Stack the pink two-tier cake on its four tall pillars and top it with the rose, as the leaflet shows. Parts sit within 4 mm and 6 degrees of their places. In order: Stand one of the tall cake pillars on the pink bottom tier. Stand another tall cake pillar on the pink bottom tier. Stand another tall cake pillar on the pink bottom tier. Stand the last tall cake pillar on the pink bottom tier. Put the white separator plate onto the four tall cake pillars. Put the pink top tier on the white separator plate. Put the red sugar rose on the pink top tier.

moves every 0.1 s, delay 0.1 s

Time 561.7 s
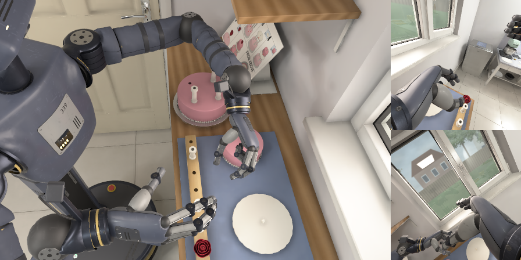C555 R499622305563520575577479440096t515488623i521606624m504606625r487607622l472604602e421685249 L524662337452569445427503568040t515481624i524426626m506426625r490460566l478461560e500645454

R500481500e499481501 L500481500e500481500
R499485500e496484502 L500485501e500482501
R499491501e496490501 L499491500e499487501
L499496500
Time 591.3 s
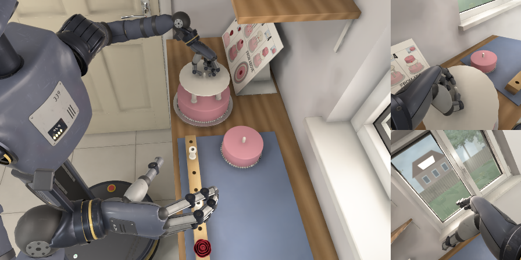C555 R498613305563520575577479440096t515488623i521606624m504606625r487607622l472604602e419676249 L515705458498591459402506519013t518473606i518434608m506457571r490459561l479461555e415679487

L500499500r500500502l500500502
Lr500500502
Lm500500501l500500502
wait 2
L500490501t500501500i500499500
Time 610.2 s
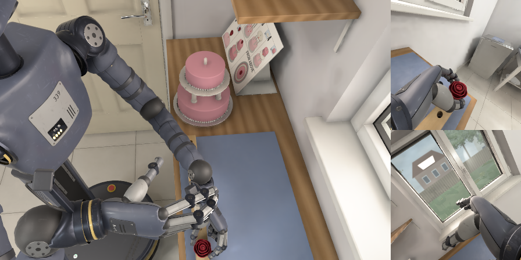C555 R498613305563520575577479440096t515488623i521606624m504606625r487607622l472604602e419676249 L511727304462566435414500551045t515485624i524424626m506425625r490460565l479461559e467704416

Lt500493499i500504499m500501499l500500499
Lt500489499i500506499m500502499r500500497l501500498
Lt501488499i499507499m500504499l501499497
Lr500500497
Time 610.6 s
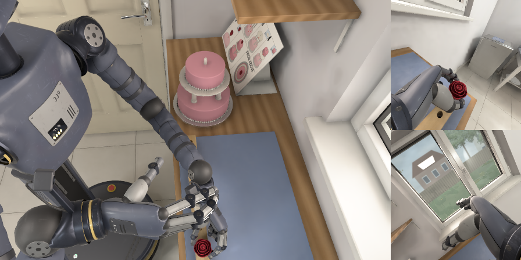C555 R499613305563520575577479440096t515488623i521606624m504606625r487607622l472604602e419676249 L511727304462566435414500551043t515483624i524424625m506427625r490460565l479461559e467704416

L500499500t501489499i499508499m500505499r500500497l501500497
L500493501l500500498
L500485503r500500497l500500498
L501480515500498500500m500504499r500500497l500500498e506497516
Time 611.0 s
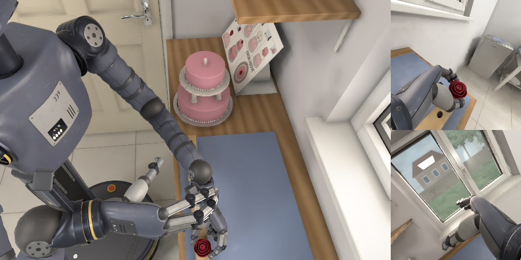C555 R499613305563520575577479440096t515488623i521606624m504606625r487607622l472604602e419676249 L511726304462566435414500551041t515483624i523425625m506428625r491460561l479461555e467704416

L502477528500497500500
L503476541500494500500t502488498r499499498l500499498
L502476548499492501500
L502476551499491501500
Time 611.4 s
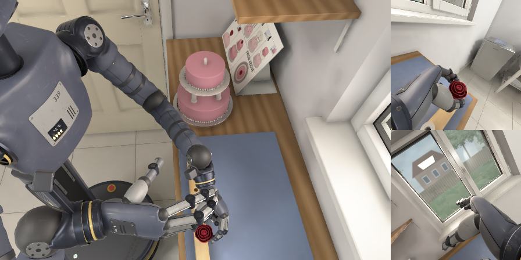C555 R499613305563520575577479440096t515488623i521606624m504606625r487607622l472604602e419676249 L512717315465566433411500546041t515483624i523425625m506428625r490460558l479460553e467703426

L502477552500491501500t501488498r500499499l500499499
L502478552500490501500
L502479552500490501500
L501479553500490501500r500499499l500499499
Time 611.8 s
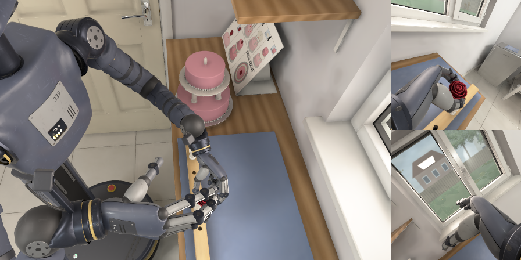C555 R498613305563520575577479440096t515488623i521606624m504606625r487607622l472604602e419676249 L514707337475565428406500533041t515483624i523425625m506428625r490459557l478459551e461703444

L501479553499490501500
L501480553499491501500
L501481553500491501500
L501481553500490501500
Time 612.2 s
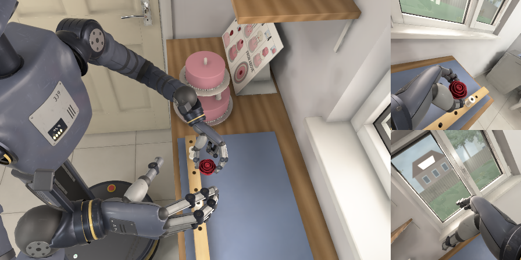C555 R498613305563520575577479440096t515488623i521606624m504606625r487607622l472604602e419676249 L514698359485564425402499518041t515483624i523425625m506428625r490458556l478458551e454698461

L501481554500490501500
L500482554499490500500
L500482554499490500500
L500482554500490501500
